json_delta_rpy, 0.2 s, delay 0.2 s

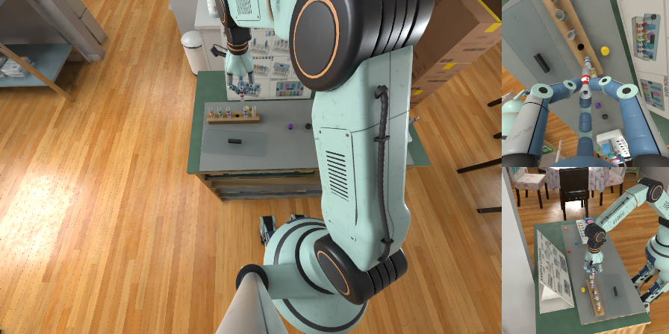R 531 221 1013, 1 -1 -100, 52 -85 1, 11, tips 0 -13 146, 12 7 146, -11 7 146. Base. Camera 29 209 1493, 36 -2 -93, -4 -100 0

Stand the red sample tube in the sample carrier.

{"arm": {"position": {"x": -4.7, "y": -48.0, "z": 0.0}, "rotation": {"roll": 0.0, "pitch": -0.2, "yaw": 0.7}, "grip": 0.00}}
